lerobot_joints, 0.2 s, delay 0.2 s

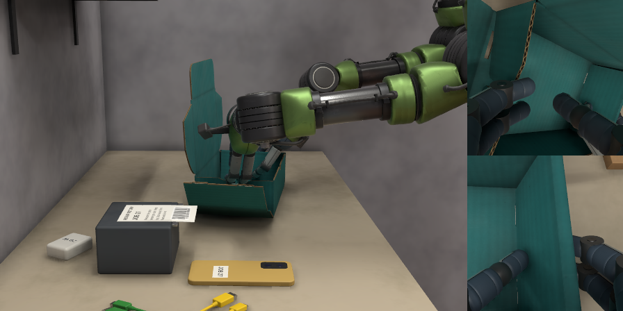R joints -18 -19 102 20 -48 87, 448 -132 40, 55 -26 -79, -7 -96 26, 22, tips 0 -23 144, 12 18 146, -12 16 146. L joints 3 -4 86 80 -76 80, 484 56 86, 22 -58 -78, 17 -77 62, 17, tips 0 15 145, 12 -17 148, -12 -20 148. Torso joints 738. Base. Camera 381 1118 363, 10 -97 -23, -100 -10 0
{"right_j1.pos": -18.2, "right_j2.pos": -18.5, "right_j3.pos": 101.8, "right_j4.pos": 19.9, "right_j5.pos": -48.3, "right_j6.pos": 87.0, "right_grip.pos": 18, "right_thumb_x.pos": 0.0, "right_thumb_y.pos": -22.5, "right_thumb_z.pos": 144.5, "right_index_x.pos": 11.5, "right_index_y.pos": 18.2, "right_index_z.pos": 146.0, "right_middle_x.pos": -11.5, "right_middle_y.pos": 15.5, "right_middle_z.pos": 145.6, "left_j1.pos": 3.3, "left_j2.pos": -4.1, "left_j3.pos": 85.9, "left_j4.pos": 80.0, "left_j5.pos": -75.5, "left_j6.pos": 80.4, "left_grip.pos": 13, "left_thumb_x.pos": 0.0, "left_thumb_y.pos": 15.5, "left_thumb_z.pos": 145.3, "left_index_x.pos": 11.5, "left_index_y.pos": -17.0, "left_index_z.pos": 147.7, "left_middle_x.pos": -11.5, "left_middle_y.pos": -20.0, "left_middle_z.pos": 147.8, "t1.pos": 738.5, "forward.pos": 0.0, "left.pos": 0.0, "turn_left.pos": 0.0}

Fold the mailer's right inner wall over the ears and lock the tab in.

{"right_j1.pos": -18.0, "right_j2.pos": -18.4, "right_j3.pos": 101.7, "right_j4.pos": 20.0, "right_j5.pos": -48.4, "right_j6.pos": 86.9, "right_grip.pos": 5, "right_thumb_x.pos": 0.0, "right_thumb_y.pos": -10.4, "right_thumb_z.pos": 141.0, "right_index_x.pos": 11.5, "right_index_y.pos": 9.0, "right_index_z.pos": 143.0, "right_middle_x.pos": -11.5, "right_middle_y.pos": 9.4, "right_middle_z.pos": 143.4, "left_j1.pos": 3.5, "left_j2.pos": -3.7, "left_j3.pos": 83.3, "left_j4.pos": 80.6, "left_j5.pos": -75.3, "left_j6.pos": 78.4, "left_grip.pos": 17, "left_thumb_x.pos": 0.0, "left_thumb_y.pos": 15.2, "left_thumb_z.pos": 145.2, "left_index_x.pos": 11.5, "left_index_y.pos": -25.8, "left_index_z.pos": 149.2, "left_middle_x.pos": -11.5, "left_middle_y.pos": -22.0, "left_middle_z.pos": 148.8, "t1.pos": 738.0, "forward.pos": 0.0, "left.pos": 0.0, "turn_left.pos": 0.0}
